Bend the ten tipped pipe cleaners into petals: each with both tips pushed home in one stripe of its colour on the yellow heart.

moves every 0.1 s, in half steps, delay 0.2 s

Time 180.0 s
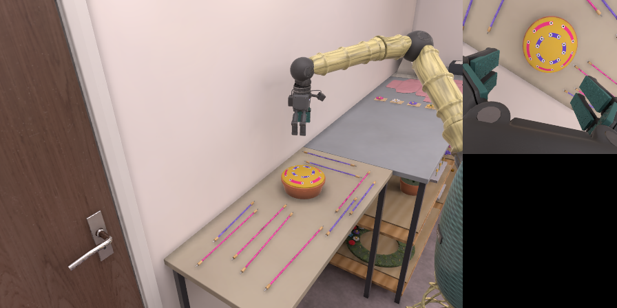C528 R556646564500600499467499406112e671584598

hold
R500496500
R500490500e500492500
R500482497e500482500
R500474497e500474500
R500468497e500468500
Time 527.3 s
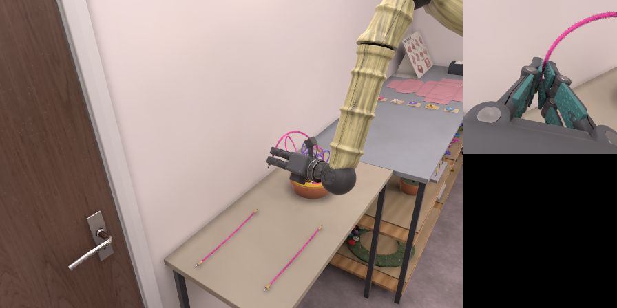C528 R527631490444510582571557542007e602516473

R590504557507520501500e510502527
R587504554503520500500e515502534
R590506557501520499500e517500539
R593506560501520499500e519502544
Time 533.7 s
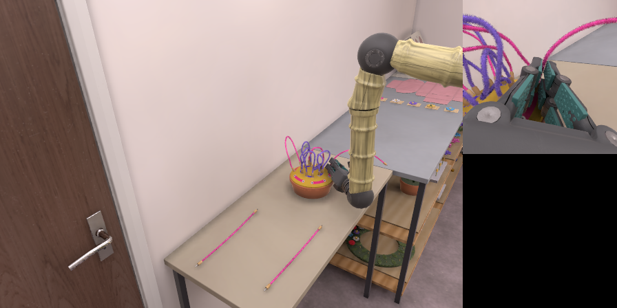C528 R587686558485503599584553511007e597565503

hold
hold
R489518494
hold
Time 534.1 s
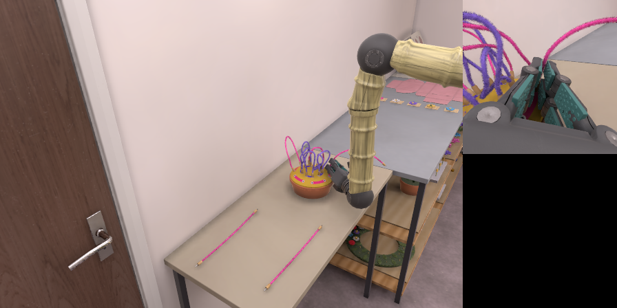C528 R587687559485503599584553511007e597565503

hold
hold
hold
hold
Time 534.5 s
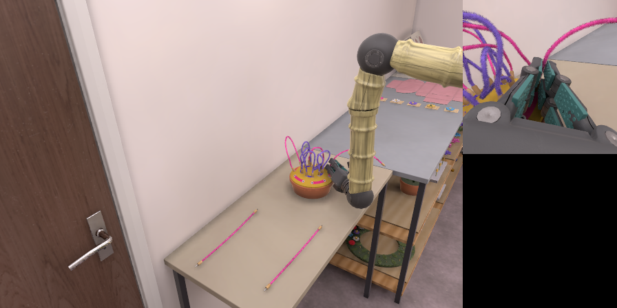C528 R587687559485503599584553511007e597565503

hold
hold
hold
hold
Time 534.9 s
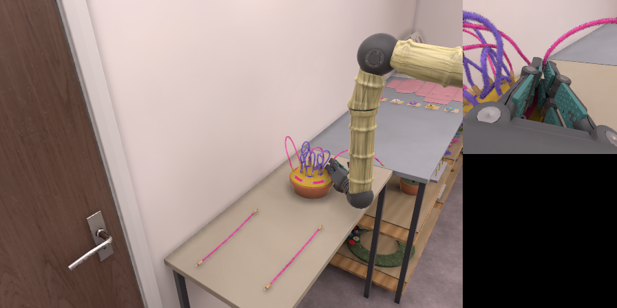C528 R587687559485503599584553511007e597565503

hold
hold
hold
hold
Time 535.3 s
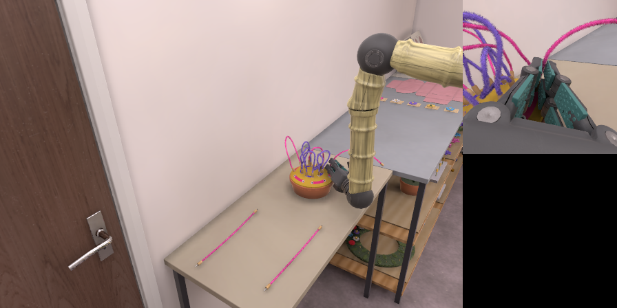C528 R587687559485503599584553511007e597565503

hold
hold
hold
hold
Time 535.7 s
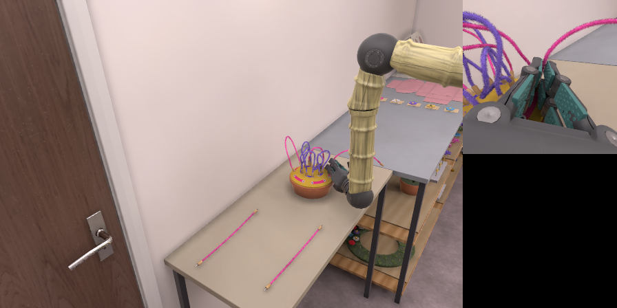C528 R587687559485503599584553511007e597565503

R494510497
R500502497493496499519e507484507
R500500497
hold
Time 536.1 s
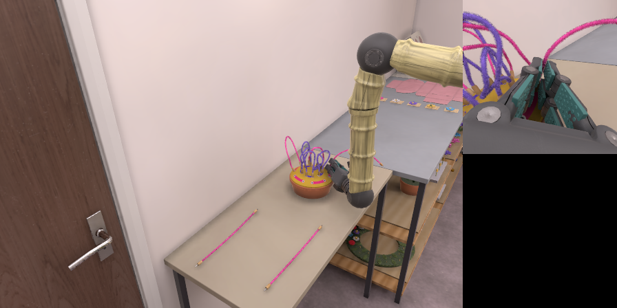C528 R587687559484505599584553511008e598563503

hold
R504498499
R505494486
R505490469
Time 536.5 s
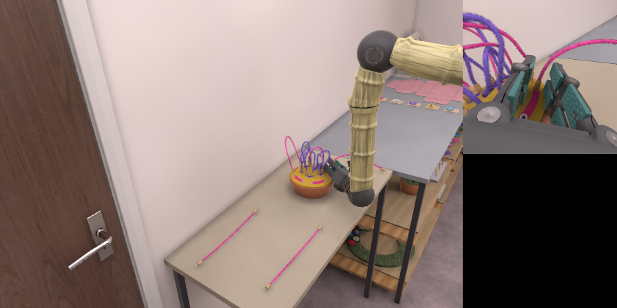C528 R587686558483506598584553511026e598562504

R505484452
R508480443e491486480
R511474443e494480483
R511466449500500500510e497470483
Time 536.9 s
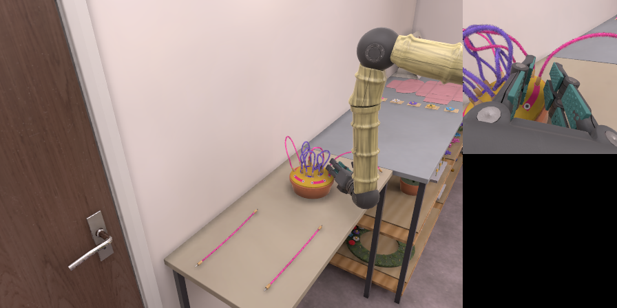C528 R589683549483507598584553511026e596559500

R508450460e501454482
R505432472501500501514e508436483
R503410486e520412483
R500396494e529396481
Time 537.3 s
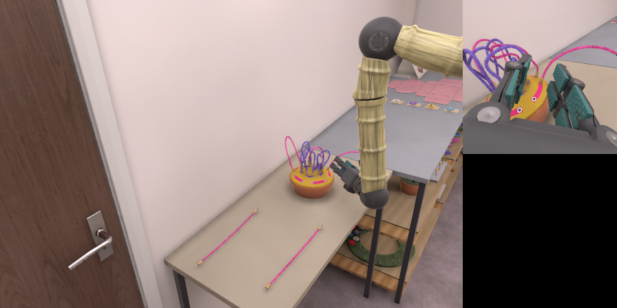C528 R590672539483507598584553511040e597549496

R500392500e537392480
R500394500e542396480
R500398500e546400478
R500400500e549404475
